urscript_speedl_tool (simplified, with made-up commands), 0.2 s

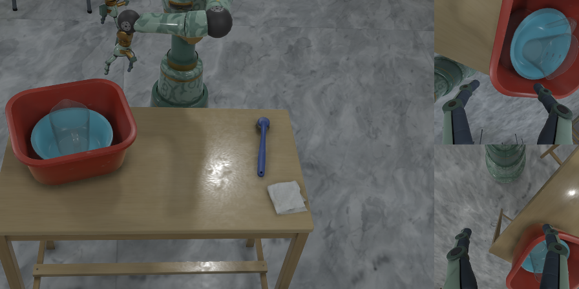R -233 1148 1543, 0 100 0, 70 0 -71, 83, tips 0 -50 96, 0 49 97. L -189 1153 1344, -19 97 -12, -81 -23 -53, 66, tips 0 39 96, 0 -38 97. Camera 1399, 7 73 68, 100 -10 0

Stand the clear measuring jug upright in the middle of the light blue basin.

halt
